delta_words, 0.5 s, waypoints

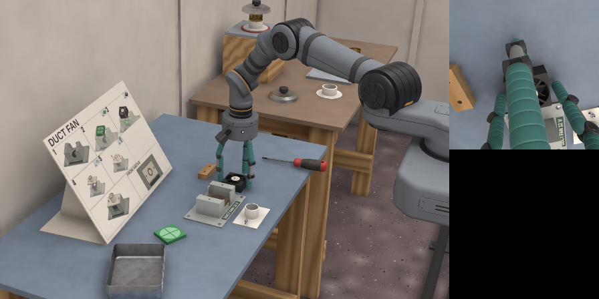R 55 952 1703, -1 100 1, 99 1 11, 84. Base. Camera 1792, 1 45 89, 100 -2 0

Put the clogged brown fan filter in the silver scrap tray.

R left 16 up 60 near 34 tipaway 0 close 4
